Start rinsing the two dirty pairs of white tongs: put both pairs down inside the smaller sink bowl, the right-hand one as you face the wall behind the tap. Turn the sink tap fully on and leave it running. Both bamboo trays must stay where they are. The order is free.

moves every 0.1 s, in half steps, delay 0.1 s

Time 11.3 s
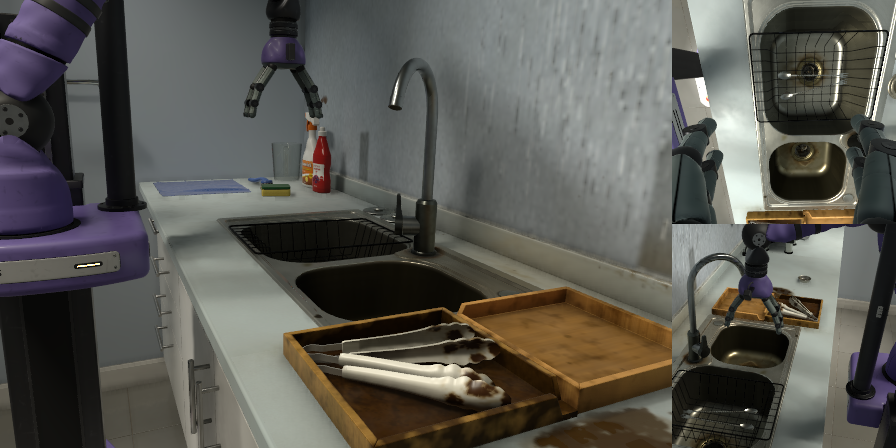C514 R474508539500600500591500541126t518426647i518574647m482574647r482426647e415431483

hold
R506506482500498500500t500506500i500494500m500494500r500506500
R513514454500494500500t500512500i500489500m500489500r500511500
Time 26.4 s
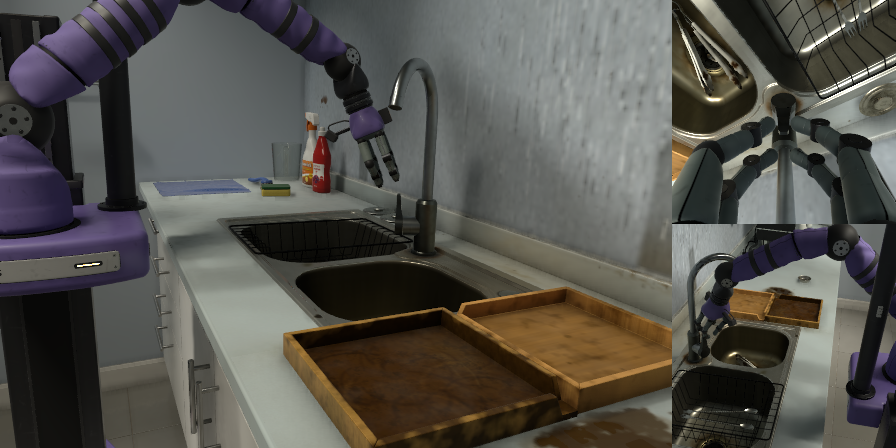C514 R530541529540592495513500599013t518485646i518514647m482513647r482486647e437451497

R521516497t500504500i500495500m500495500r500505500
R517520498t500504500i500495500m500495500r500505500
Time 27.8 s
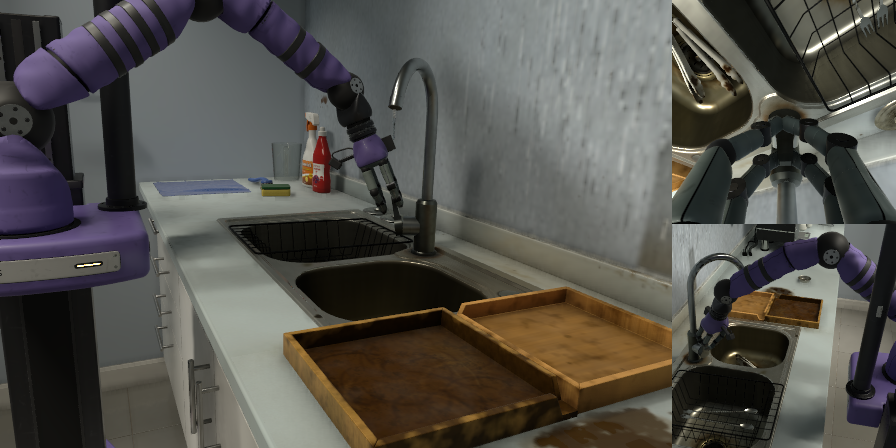C514 R531555528541591495513500599000t518493647i518505647m482507647r482495647e441457499

R468512506i500495498
R470512505m500494497r500505497
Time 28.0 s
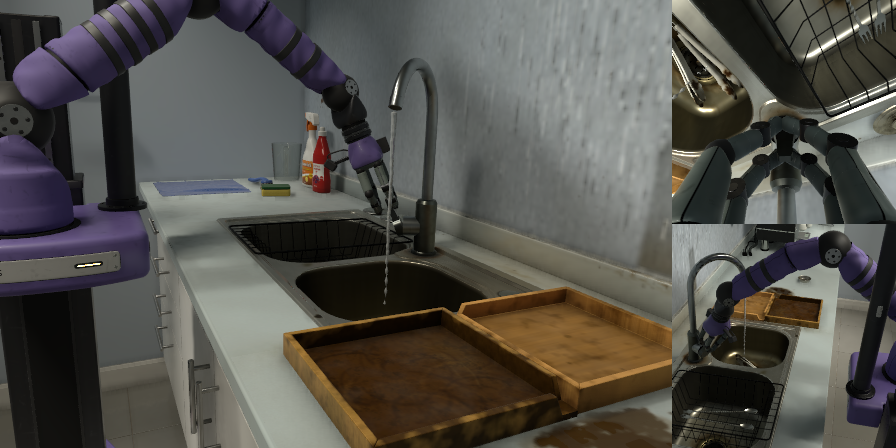C514 R529556529541591495513500599000t518493647i518505647m482507647r482494647e439456500

R473512505
Rt500503498
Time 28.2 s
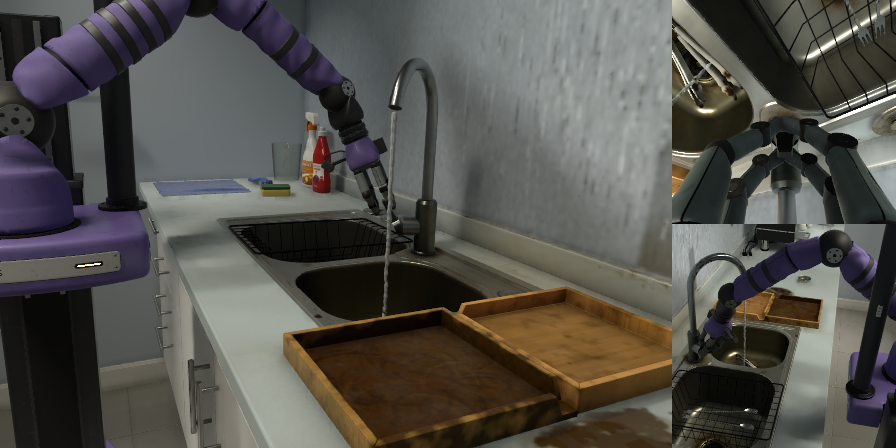C514 R528556529542591495513499599000t518493647i518505647m482507647r482495647e438455500

hold
hold
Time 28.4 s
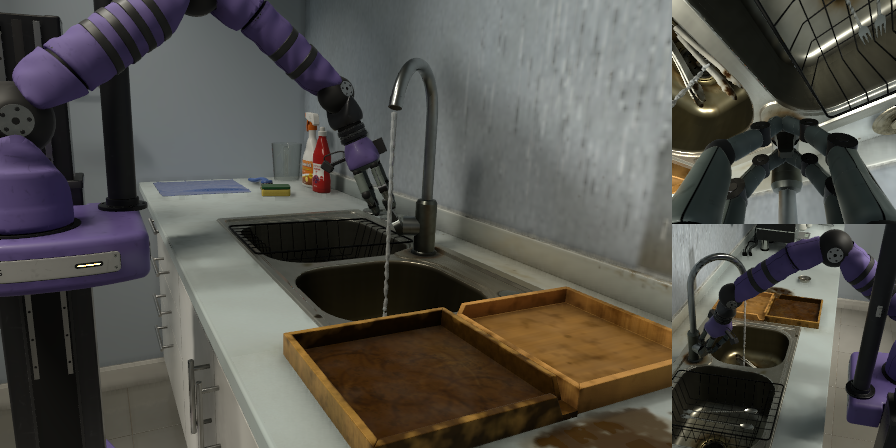C514 R528556529542590495514499599000t518493646i518505647m482507647r482495646e438455500

Ri500496498
Rt500503499r500504498
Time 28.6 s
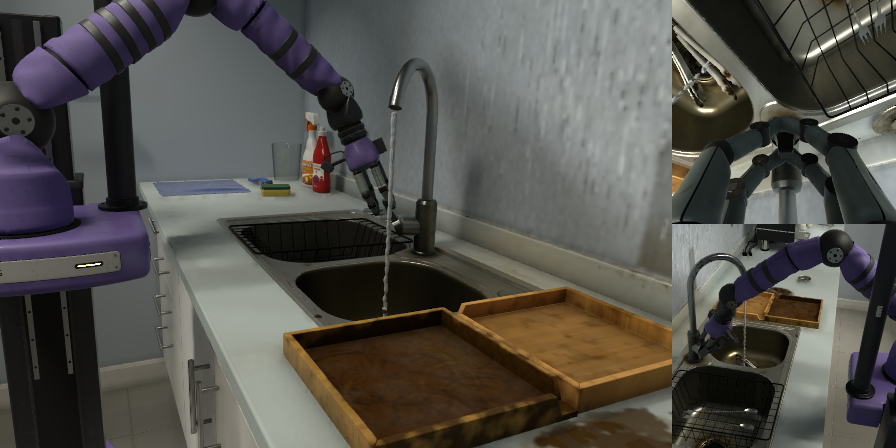C514 R528556529542590495514499599000t518492646i518505647m482507647r482495646e438455500

Rm500494497
hold
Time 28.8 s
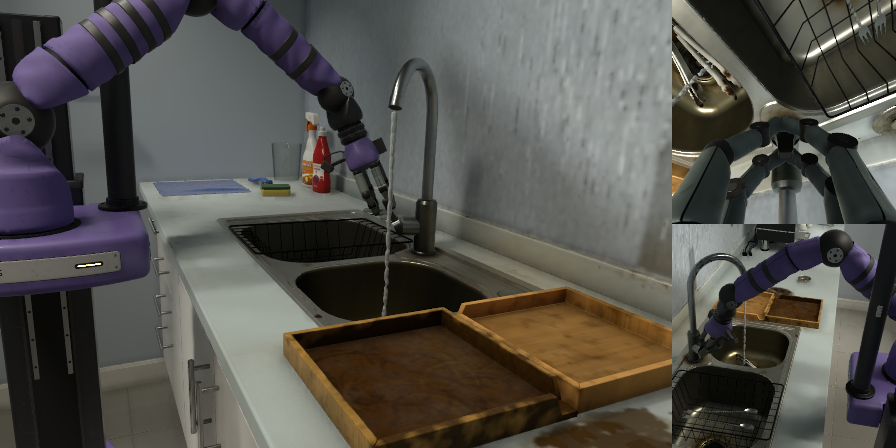C514 R528556529543590495514499599000t518492646i518505647m482507647r482495646e438455500

Re504498489
R478504505t500497501i500502501m500501500r500498501
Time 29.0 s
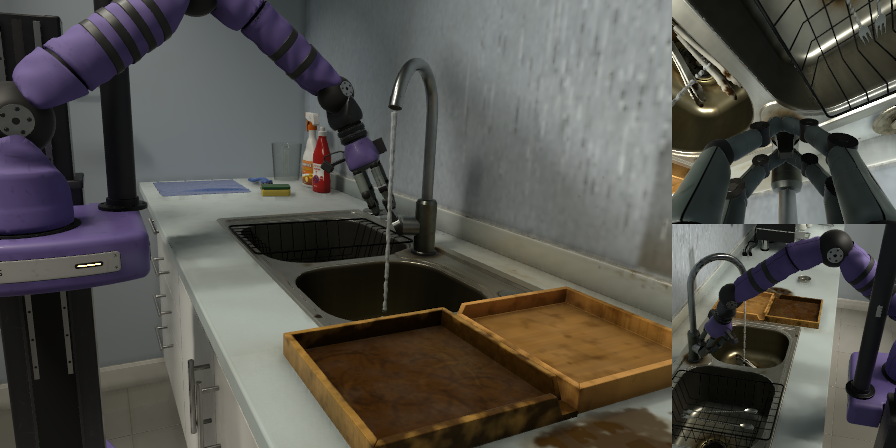C514 R528556529542590495514499599000t518492646i518505646m482507647r482495646e438455500

R490492504t500474506i500529507m500528506r500471507
R488474505t500449505i500555505m500555504r500444504
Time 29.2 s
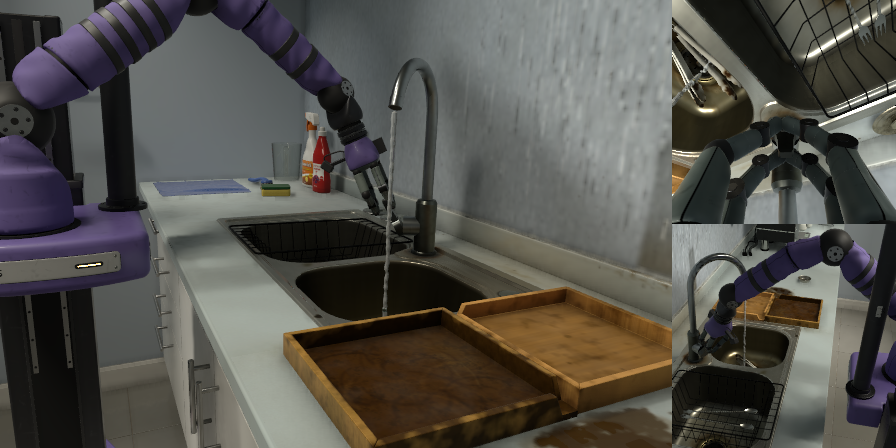C514 R528556529542591495514499599000t518492646i518505647m482508647r482494646e439455499

R480460504t500445501i500563499m500564499r500435499
R463452503t500457494i500546493m500546493r500453493
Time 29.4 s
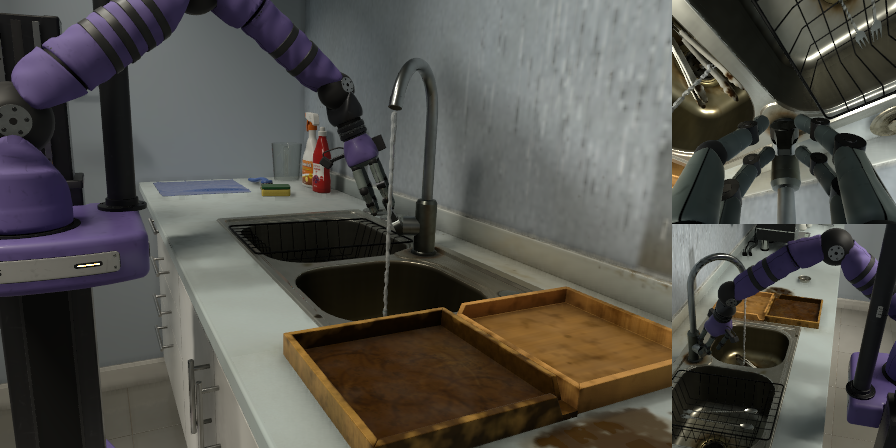C514 R527553529540591495513500599045t518468652i518529653m482530653r482471653e438454498

R438456508m500522494r500476494
R425464512
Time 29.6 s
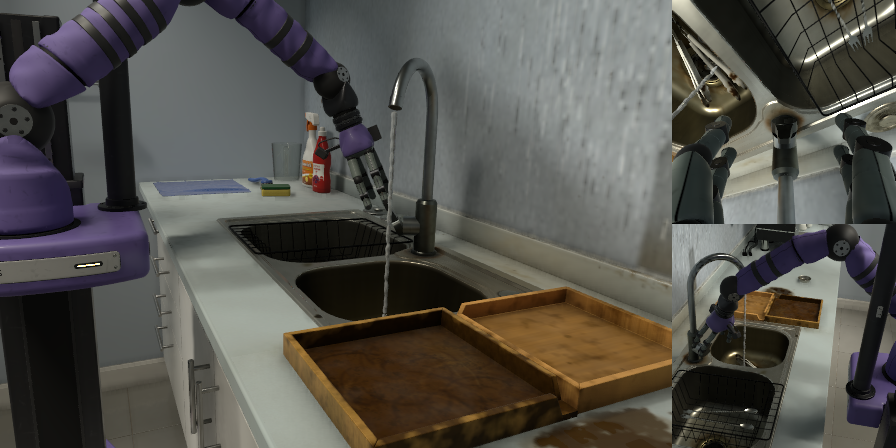C514 R523548530540591495513500599116t518434650i518566650m482567650r482433650e435450497

R423472511m500502499r500498499
R431478509
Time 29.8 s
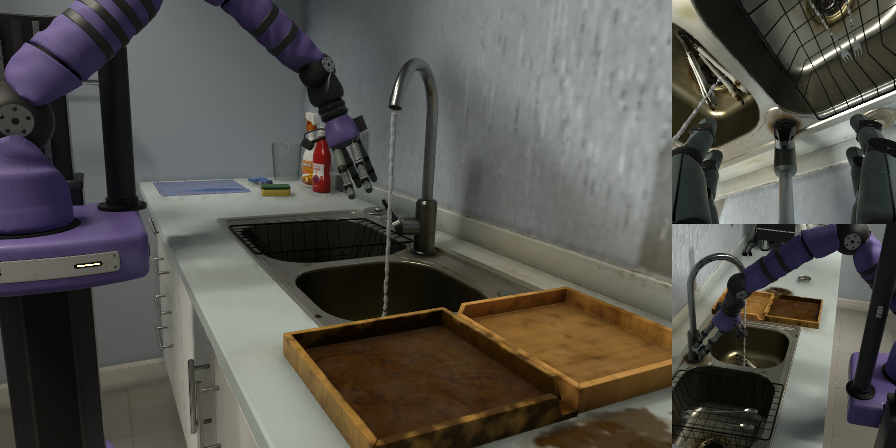C514 R515544531540591495513500599126t518426647i518574647m482575647r482425647e429444496

R443482507
R464488504t500501500i500499500m500499500r500501500e480484489
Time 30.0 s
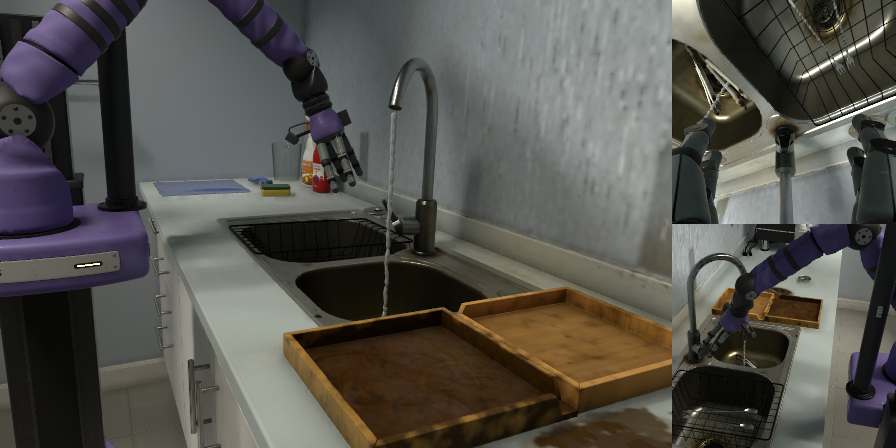C514 R507542532540591495513500599126t518425647i518575647m482575647r482425647e423440496

R486496502e496494490
hold
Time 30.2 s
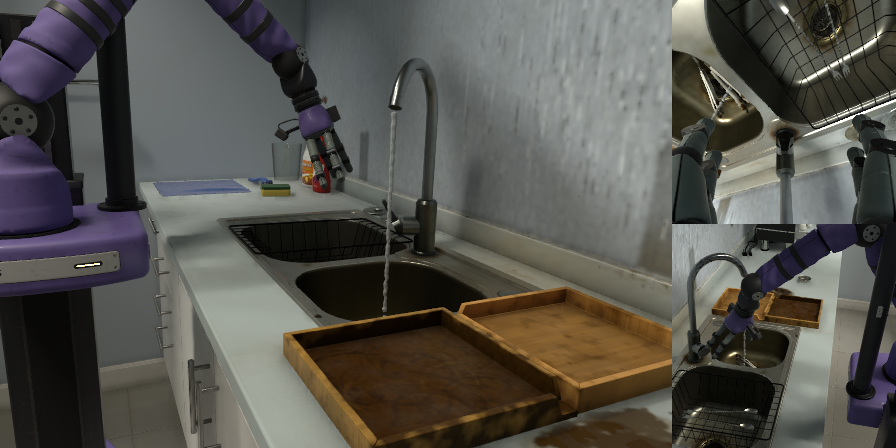C514 R502540533540591495513500599126t518425646i518575647m482574647r482426647e420438495

hold
hold
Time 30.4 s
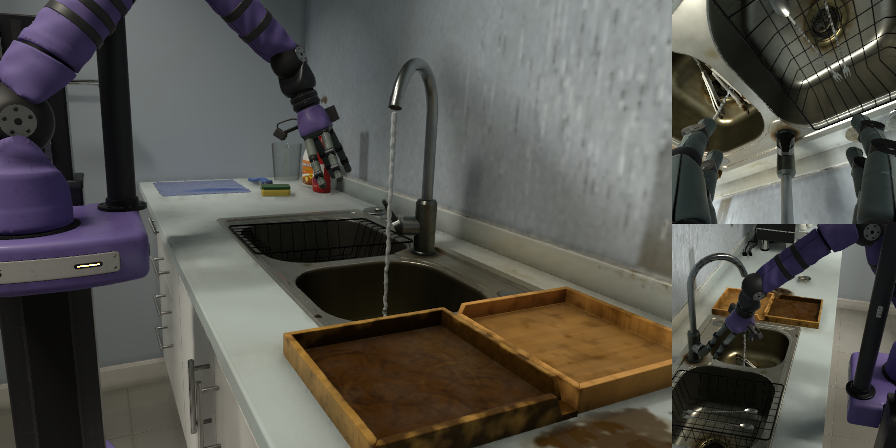C514 R502540532540591495513500599126t518426647i518574647m482573647r482426647e420438494

hold
hold
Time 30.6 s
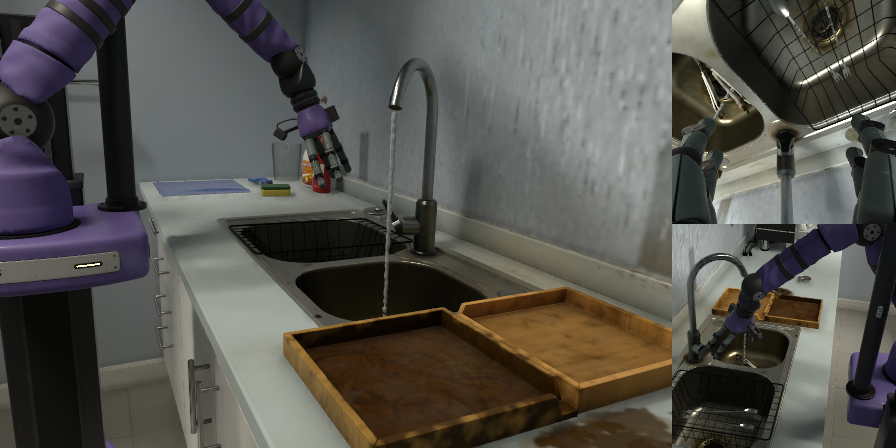C514 R502540532540591495513500599126t518426647i518574647m482573647r482426647e421438494

hold
hold
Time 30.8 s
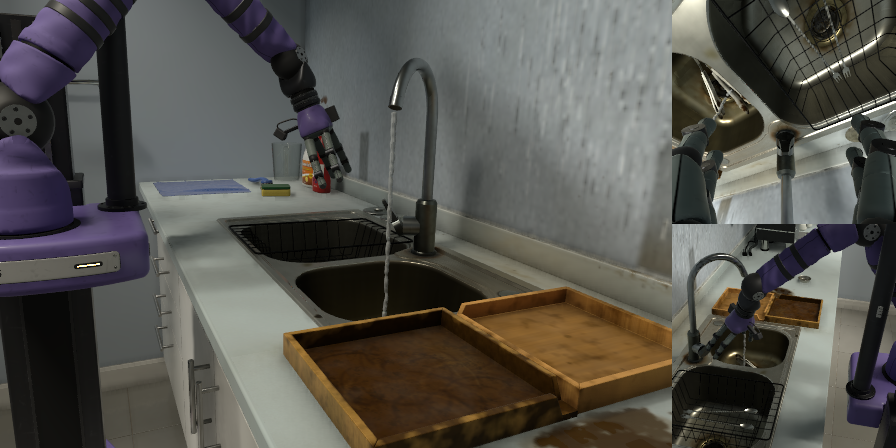C514 R502540532540592495513500599126t518426647i518574647m482573647r482426647e421438494

hold
hold
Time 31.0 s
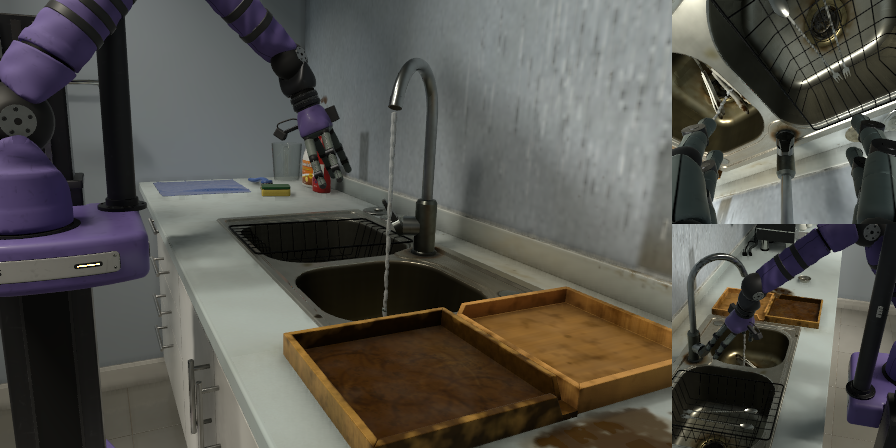C514 R502540532540592495513500599126t518426647i518574647m482573647r482426647e421438494

hold
hold
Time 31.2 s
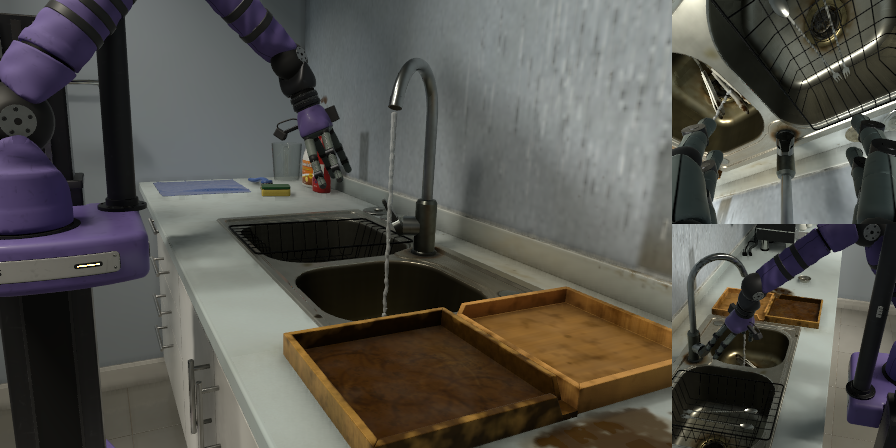C514 R502540532540592495513500599126t518426647i518574647m482573647r482426647e421438494

hold
hold
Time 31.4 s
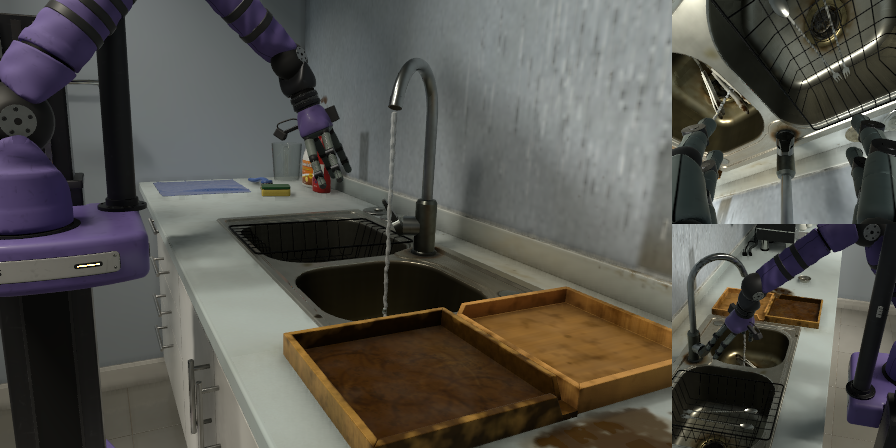C514 R502540532540592495513500599126t518426647i518574647m482573647r482426647e421438494

hold
hold
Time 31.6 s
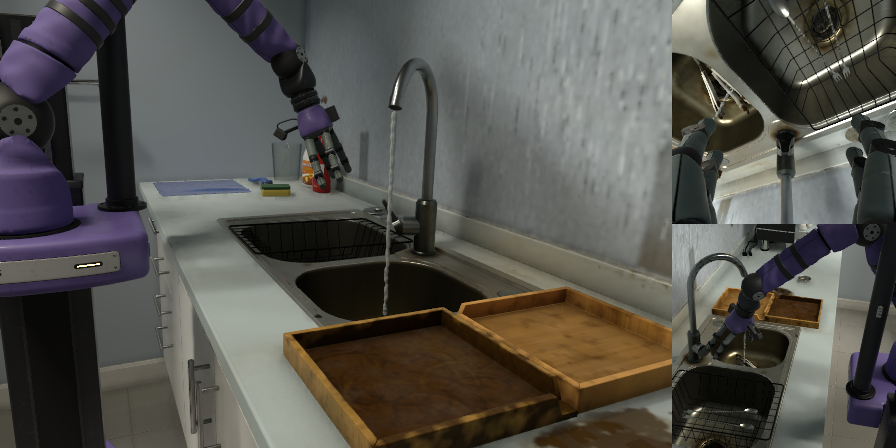C514 R502540532540592495513500599126t518426647i518574647m482573647r482426647e421438494

hold
hold
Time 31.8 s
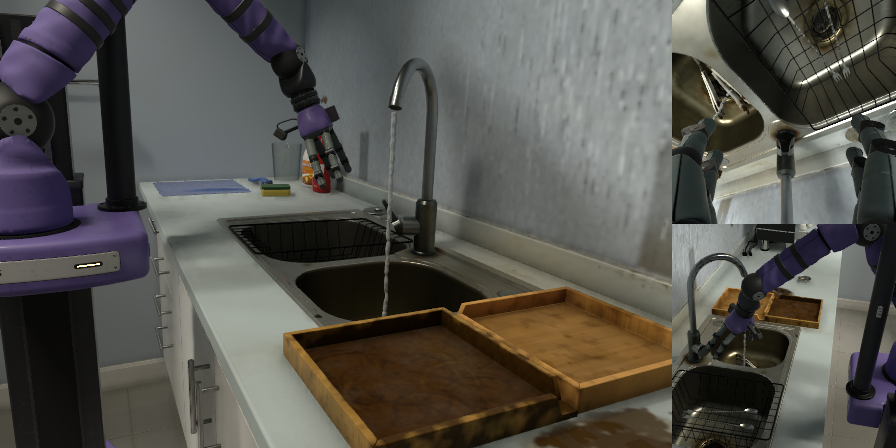C514 R502540532540592495513500599126t518426647i518574647m482573647r482426647e421438494

hold
hold
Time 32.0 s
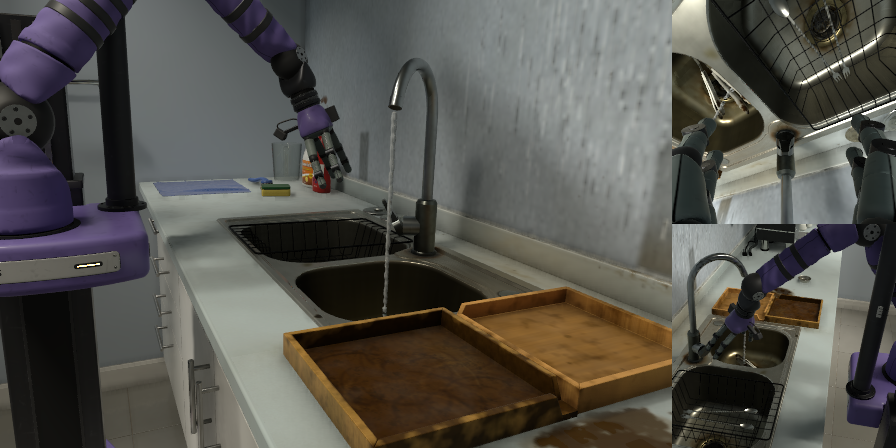C514 R502540532540592495513500599126t518426647i518574647m482573647r482426647e421438494

done
